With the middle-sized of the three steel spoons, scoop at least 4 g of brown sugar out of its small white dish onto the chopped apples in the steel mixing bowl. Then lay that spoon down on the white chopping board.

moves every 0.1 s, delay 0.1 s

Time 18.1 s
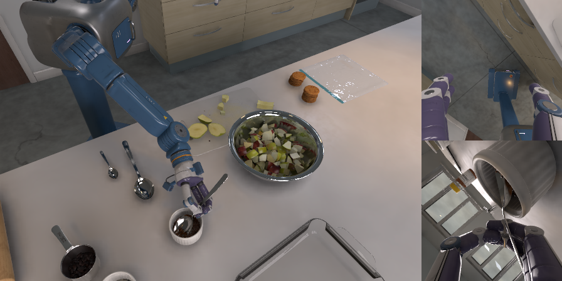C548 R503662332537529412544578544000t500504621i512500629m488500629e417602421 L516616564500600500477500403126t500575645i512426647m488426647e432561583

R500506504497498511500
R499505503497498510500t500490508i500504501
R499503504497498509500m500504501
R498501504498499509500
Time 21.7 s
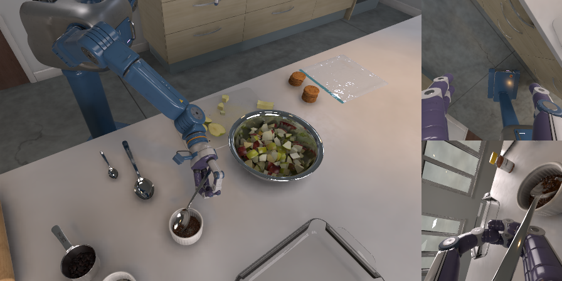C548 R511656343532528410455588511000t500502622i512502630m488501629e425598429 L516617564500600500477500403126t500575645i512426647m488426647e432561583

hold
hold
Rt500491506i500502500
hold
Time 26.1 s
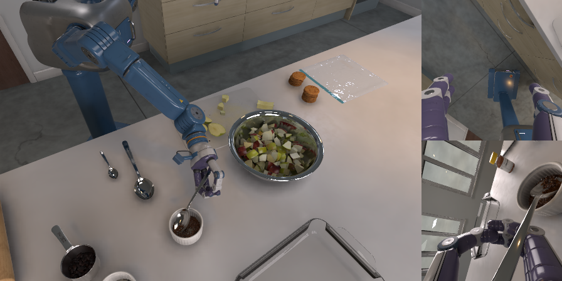C548 R511656343532528410455588511000t500501621i512501630m488502630e425598429 L516617564500600500477500403126t500575645i512426647m488426647e432561583

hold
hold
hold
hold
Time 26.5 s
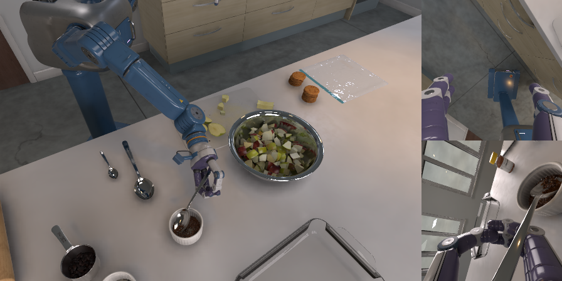C548 R511656343532528410455588511000t500501621i512501630m488502630e425598429 L516617564500600500477500403126t500575645i512426647m488426647e432561583

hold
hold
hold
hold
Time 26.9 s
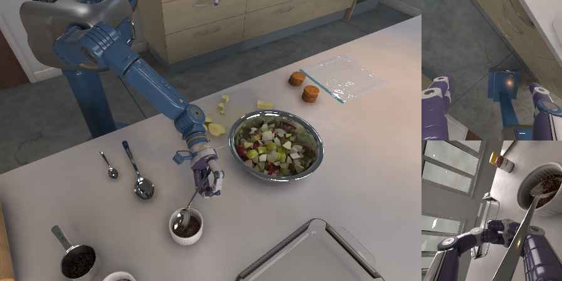C548 R511656343532528410455588511000t500501621i512501630m488502630e425598429 L516616564500600500477500403126t500575645i512426647m488426647e432561583

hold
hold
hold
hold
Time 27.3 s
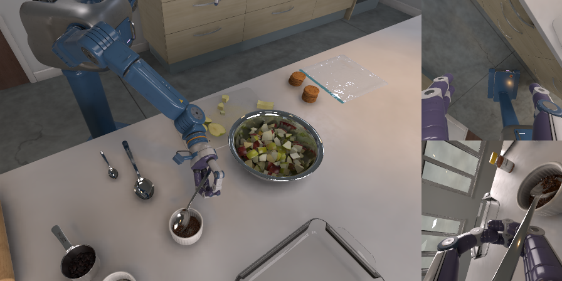C548 R511656343532528410455588511000t500501621i512501630m488502630e425598429 L516617564500600500477500403126t500575645i512426647m488426647e432561583

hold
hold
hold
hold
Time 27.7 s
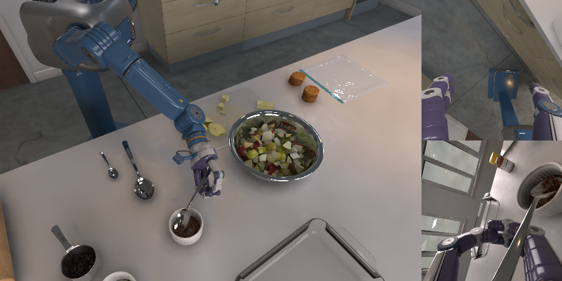C548 R511656343532528410455588511000t500501621i512501630m488502630e425598429 L516617564500600500477500403126t500575645i512426647m488426647e432561583

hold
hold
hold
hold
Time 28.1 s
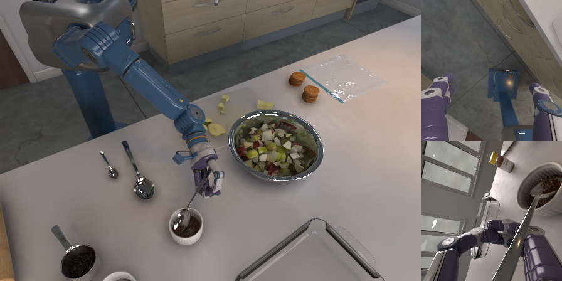C548 R511656343532528410455588511000t500501621i512501630m488502630e425598429 L516617564500600500477500403126t500575645i512426647m488426647e432561583

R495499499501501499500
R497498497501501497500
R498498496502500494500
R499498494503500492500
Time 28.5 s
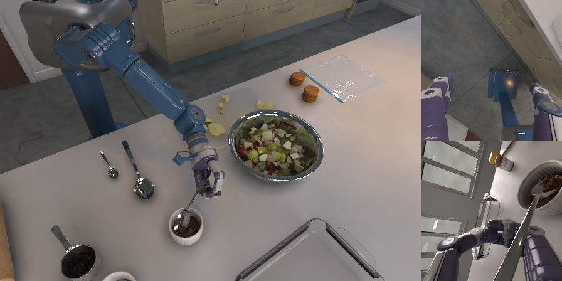C548 R511656343532528410457589512000t500501621i512501630m488502630e425599429 L516616564500600500477500403126t500575645i512426647m488426647e432561583

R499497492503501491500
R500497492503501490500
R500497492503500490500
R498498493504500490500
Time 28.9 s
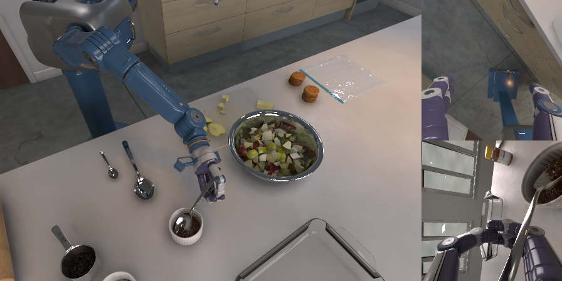C548 R514655339537527411471594517000t500501621i512501630m488502630e426601428 L516616564500600500477500403126t500575645i512426647m488426647e432561583

R497498492504501490500
R497497491503501490500
R496498491503501490500
R495498491503501490500
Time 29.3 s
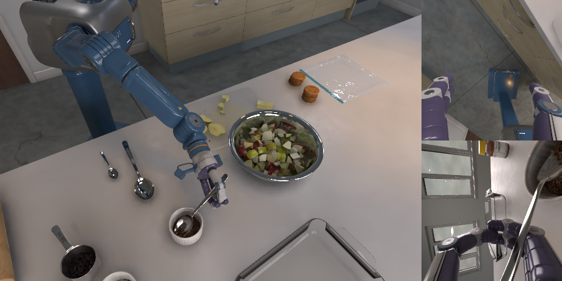C548 R516654335540526412485596522000t500501621i512501630m488502630e426603427 L516616564500600500477500403126t500575645i512426647m488426647e432561583

R495498491503501490500
R494498492503501491500
R494499495502500494500
R493499498501500496500
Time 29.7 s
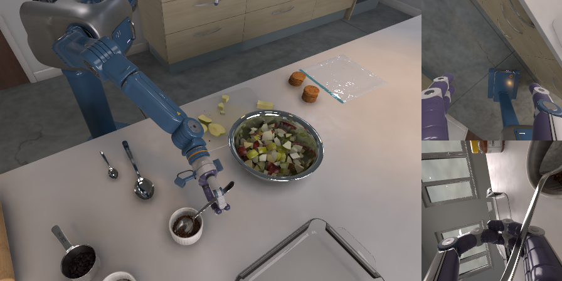C548 R517654331543525413499596527000t500501621i512501630m488502630e426606425 L516616564500600500477500403126t500575645i512426647m488426647e432561583

R493499500
hold
hold
hold
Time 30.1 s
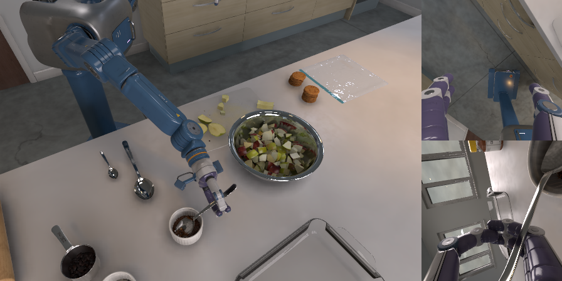C548 R517654330544524414502596528000t500501621i512501630m488502630e426608425 L516616564500600500477500403126t500575645i512426647m488426647e432561583

Rm500502501
hold
R492499503
hold
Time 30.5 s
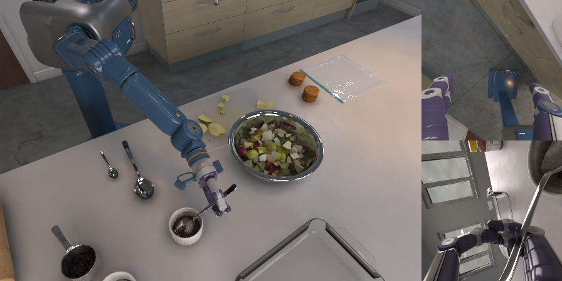C548 R517654330544524414502596528000t500501621i512501630m488502630e426607425 L516617564500600500477500403126t500575645i512426647m488426647e432561583

hold
hold
hold
hold
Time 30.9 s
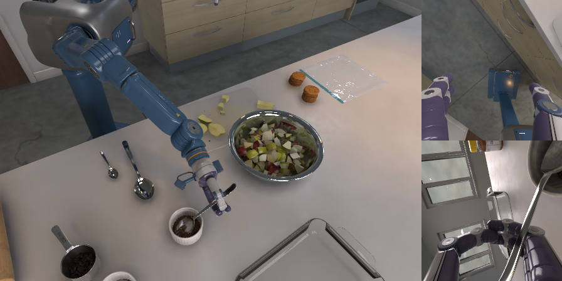C548 R517654330544524414502596528000t500501621i512501630m488502630e426607425 L516617564500600500477500403126t500575645i512426647m488426647e432561583

hold
hold
hold
hold
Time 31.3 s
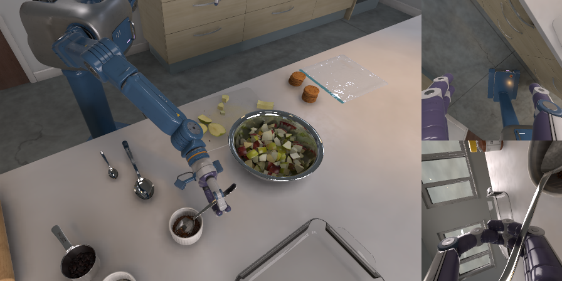C548 R517654330544524414502596528000t500501621i512501630m488502630e426607425 L516617564500600500477500403126t500575645i512426647m488426647e432561583

hold
hold
hold
hold
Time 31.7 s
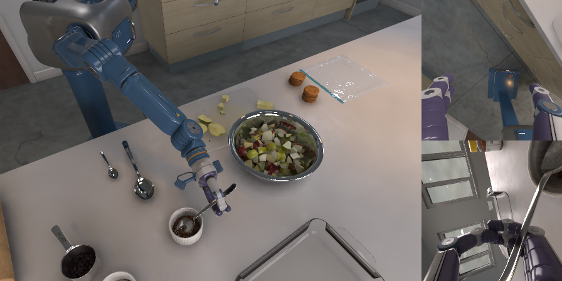C548 R517654330544524414502596528000t500501621i512501630m488502630e426607425 L516616564500600500477500403126t500575645i512426647m488426647e432561583

hold
hold
hold
hold
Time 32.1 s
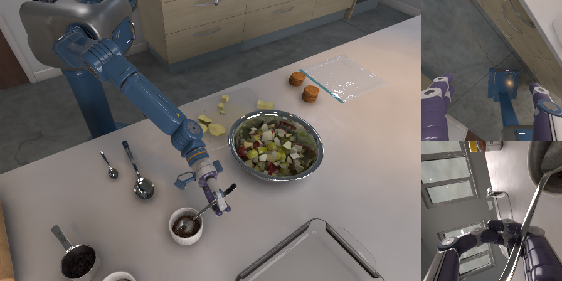C548 R517654330544524414502596528000t500501621i512501630m488502630e426607425 L516617564500600500477500403126t500575645i512426647m488426647e432561583

hold
hold
hold
hold
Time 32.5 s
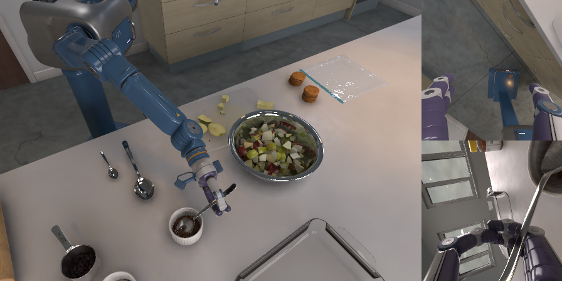C548 R517654330544524414502596528000t500501621i512501630m488502630e426607425 L516617564500600500477500403126t500575645i512426647m488426647e432561583

hold
hold
hold
hold
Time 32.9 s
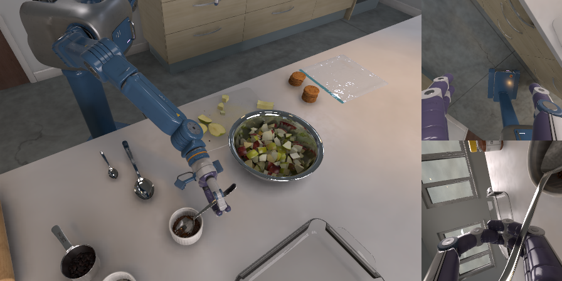C548 R517654330544524414502596528000t500501621i512501630m488502630e426607425 L516617564500600500477500403126t500575645i512426647m488426647e432561583

hold
hold
hold
hold
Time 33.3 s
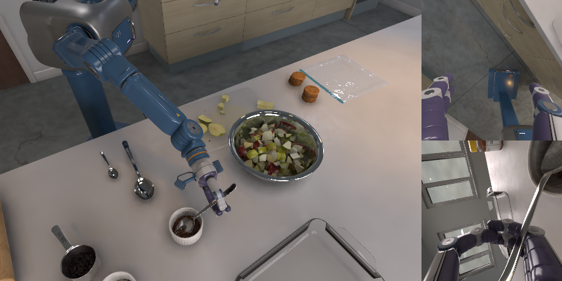C548 R517654330544524414502596528000t500501621i512501630m488502630e426607425 L516616564500600500477500403126t500575645i512426647m488426647e432561583

hold
hold
hold
hold
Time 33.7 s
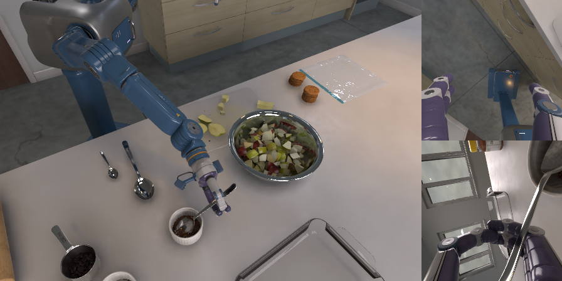C548 R517654330544524414502596528000t500501621i512501630m488502630e426607425 L516617564500600500477500403126t500575645i512426647m488426647e432561583

hold
hold
R492498503498501499500i500503501
R492497503497501499500t500481517i500516512m500516512
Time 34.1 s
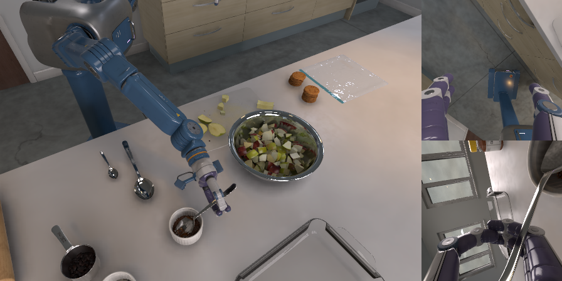C548 R517654330544524413502596527000t500501621i512501630m488502630e426607425 L516617564500600500477500403126t500575645i512426647m488426647e432561583

R491496503495502498500t500452527i500547521m500547521
R491495503493502497500t500430522i500563516m500563516
R492494504492502496500t500442507i500552505m500552505
R492494504492502496500i500530497m500531497
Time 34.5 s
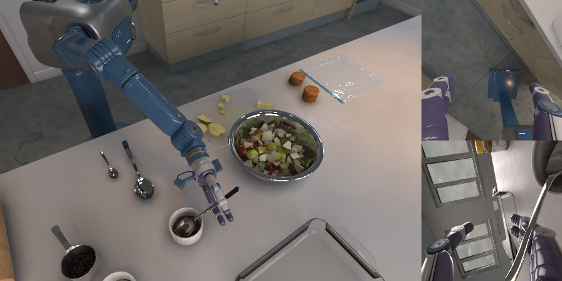C548 R516652331543515411506598520087t500447649i512551651m488552651e426607425 L516616564500600500477500403126t500575645i512426647m488426647e432561583

R492494503492502496500t500486496i500515496m500515496
R492494503492501497500t500495499
R493495503494501498500i500504499
R493497501496501498500
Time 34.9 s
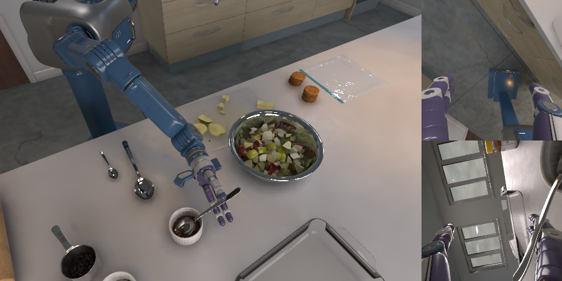C548 R515650332543503410511599508126t500424645i512573647m488573647e427608425 L516617564500600500477500403126t500575645i512426647m488426647e432561583

R494497501t500501500
hold
hold
hold
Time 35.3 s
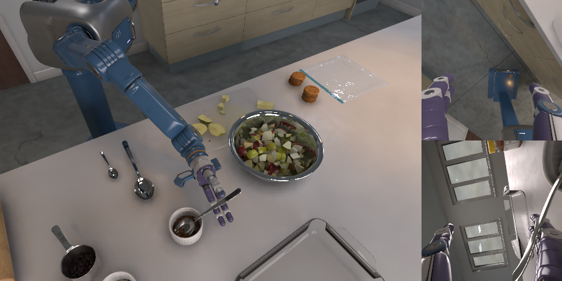C548 R515649332542500409513599506126t500425645i512574647m488574647e427609426 L516617564500600500477500403126t500575645i512426647m488426647e432561583

hold
hold
hold
hold
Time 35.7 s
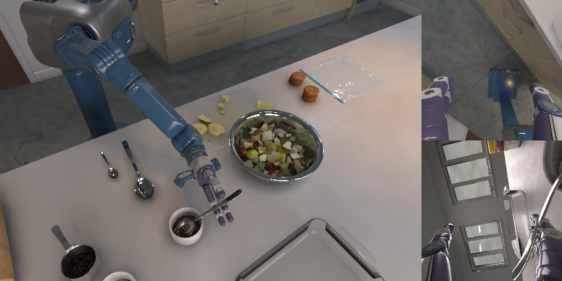C548 R515649332542500409513599506126t500425645i512574647m488574647e427609426 L516617564500600500477500403126t500575645i512426647m488426647e432561583

hold
hold
hold
hold
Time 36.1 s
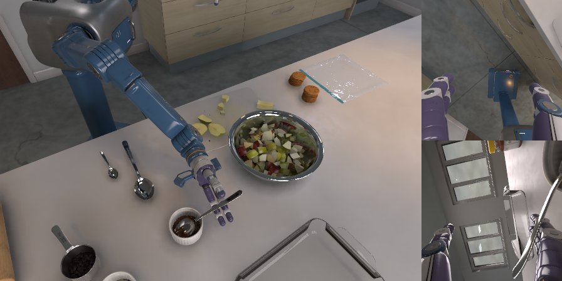C548 R515649332542500409513599506126t500425645i512574647m488574647e427609426 L516616564500600500477500403126t500575645i512426647m488426647e432561583

hold
hold
hold
hold
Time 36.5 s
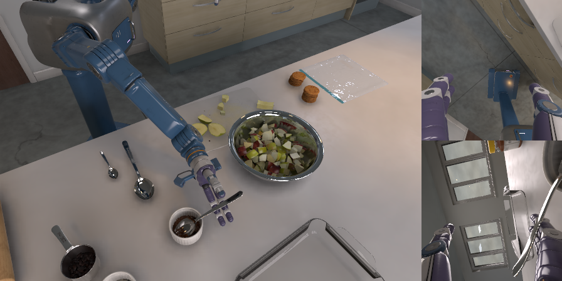C548 R515649332542500409513599506126t500425645i512574647m488574647e427609426 L516616564500600500477500403126t500575645i512426647m488426647e432561583

hold
hold
hold
hold
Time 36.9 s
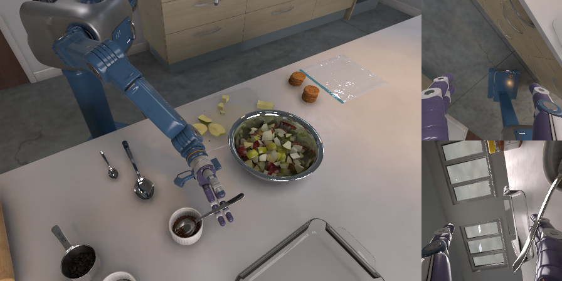C548 R515649332542500409513599506126t500425645i512574647m488574647e427609426 L516617564500600500477500403126t500575645i512426647m488426647e432561583

hold
hold
hold
hold
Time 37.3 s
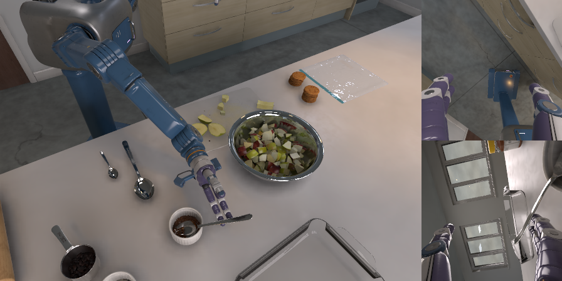C548 R515649332542500409513599506126t500425645i512574647m488574647e427609426 L516617564500600500477500403126t500575645i512426647m488426647e432561583

hold
hold
hold
hold
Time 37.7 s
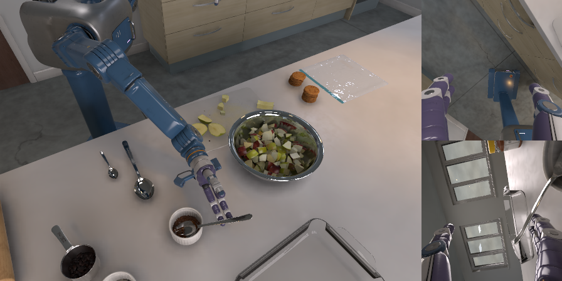C548 R515649332542500409513599506126t500425645i512574647m488574647e427609426 L516617564500600500477500403126t500575645i512426647m488426647e432561583

hold
hold
hold
hold
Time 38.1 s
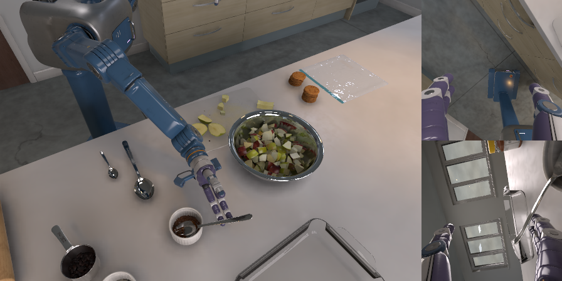C548 R515649332542500409513599506126t500425645i512574647m488574647e427609426 L516617564500600500477500403126t500575645i512426647m488426647e432561583

hold
hold
hold
hold
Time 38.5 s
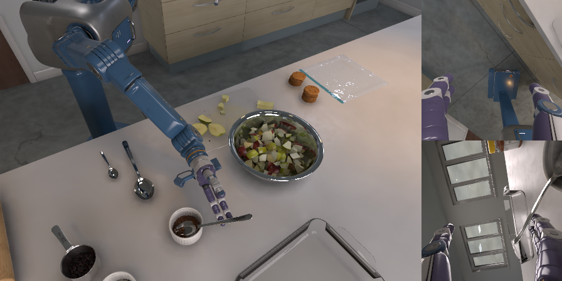C548 R515649332542500409513599506126t500425645i512574647m488574647e427609426 L516616564500600500477500403126t500575645i512426647m488426647e432561583

hold
hold
hold
hold
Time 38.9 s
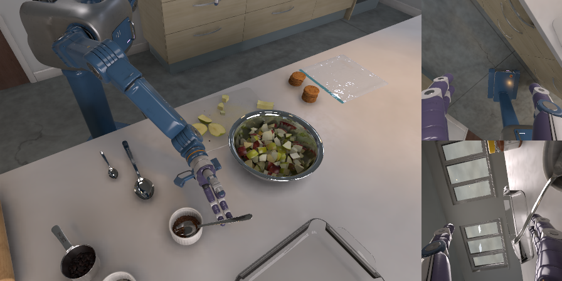C548 R515649332542500409513599506126t500425645i512574647m488574647e427609426 L516617564500600500477500403126t500575645i512426647m488426647e432561583

hold
hold
hold
hold
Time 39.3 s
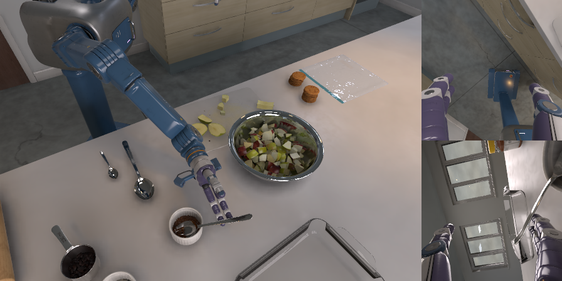C548 R515649332542500409513599506126t500425645i512574647m488574647e427609426 L516617564500600500477500403126t500575645i512426647m488426647e432561583

hold
hold
hold
hold
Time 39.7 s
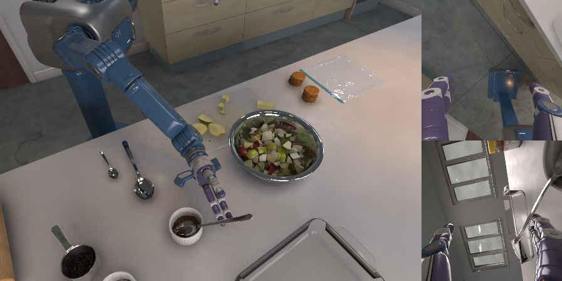C548 R515649332542500409513599506126t500425645i512574647m488574647e427609426 L516617564500600500477500403126t500575645i512426647m488426647e432561583

hold
hold
hold
hold
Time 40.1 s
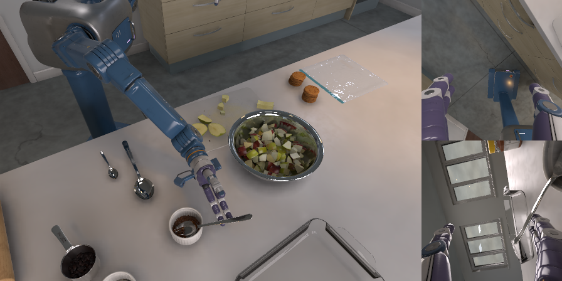C548 R515649332542500409513599506126t500425645i512574647m488574647e427609426 L516617564500600500477500403126t500575645i512426647m488426647e432561583

hold
hold
hold
hold
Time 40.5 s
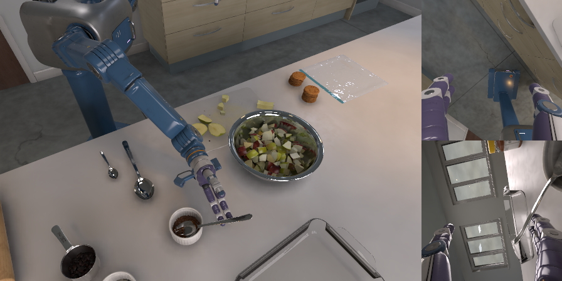C548 R515649332542500409513599506126t500425645i512574647m488574647e427609426 L516617564500600500477500403126t500575645i512426647m488426647e432561583

hold
hold
hold
hold
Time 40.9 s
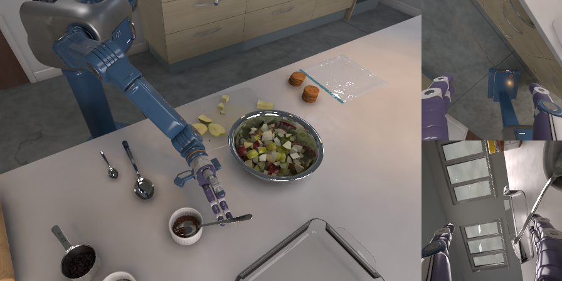C548 R515649332542500409513599506126t500425645i512574647m488574647e427609426 L516617564500600500477500403126t500575645i512426647m488426647e432561583

hold
hold
hold
hold
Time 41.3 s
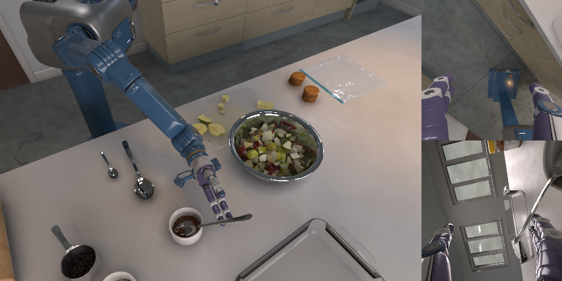C548 R515649332542500409513599506126t500425645i512574647m488574647e427609426 L516617564500600500477500403126t500575645i512426647m488426647e432561583

hold
hold
hold
hold
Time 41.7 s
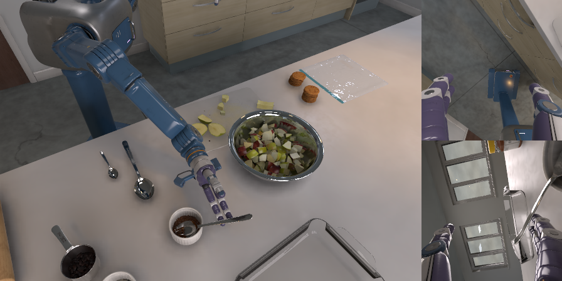C548 R515649332542500409513599506126t500425645i512574647m488574647e427609426 L516617564500600500477500403126t500575645i512426647m488426647e432561583

hold
hold
hold
hold
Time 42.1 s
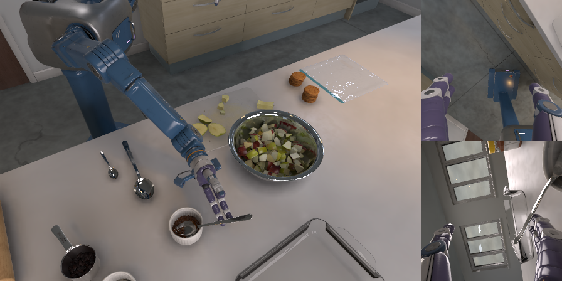C548 R515649332542500409513599506126t500425645i512574647m488574647e427609426 L516617564500600500477500403126t500575645i512426647m488426647e432561583

hold
hold
hold
hold
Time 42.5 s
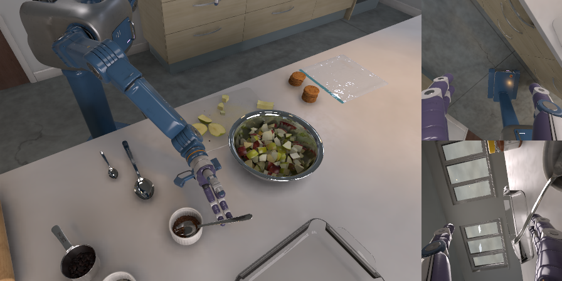C548 R515649332542500409513599506126t500425645i512574647m488574647e427609426 L516616564500600500477500403126t500575645i512426647m488426647e432561583

hold
hold
hold
hold
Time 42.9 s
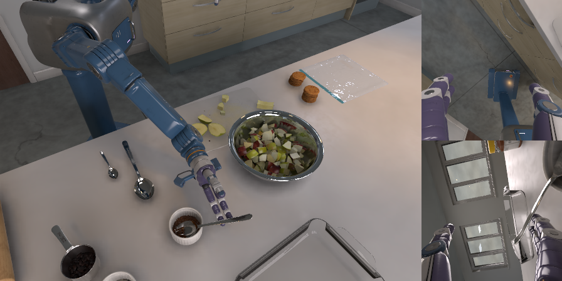C548 R515649332542500409513599506126t500425645i512574647m488574647e427609426 L516616564500600500477500403126t500575645i512426647m488426647e432561583

hold
hold
hold
hold
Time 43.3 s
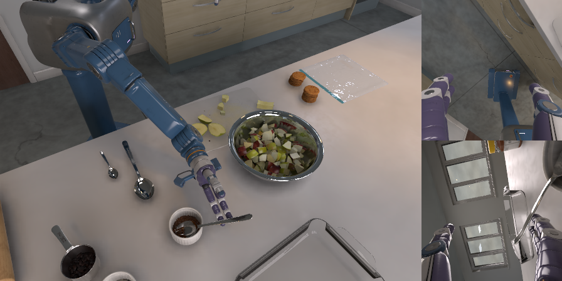C548 R515649332542500409513599506126t500425645i512574647m488574647e427609426 L516617564500600500477500403126t500575645i512426647m488426647e432561583

hold
hold
hold
hold
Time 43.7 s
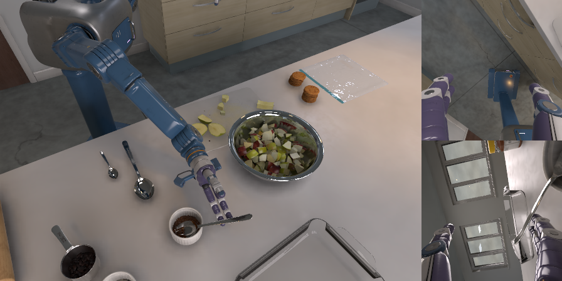C548 R515649332542500409513599506126t500425645i512574647m488574647e427609426 L516617564500600500477500403126t500575645i512426647m488426647e432561583

hold
hold
hold
hold
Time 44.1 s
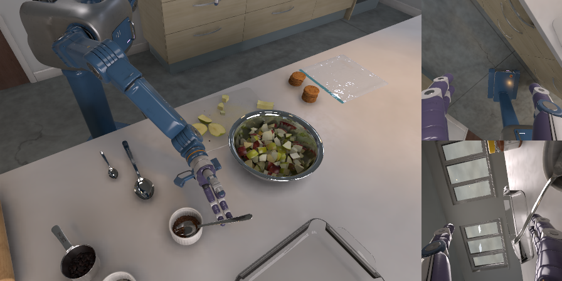C548 R515649332542500409513599506126t500425645i512574647m488574647e427609426 L516617564500600500477500403126t500575645i512426647m488426647e432561583

hold
hold
hold
hold
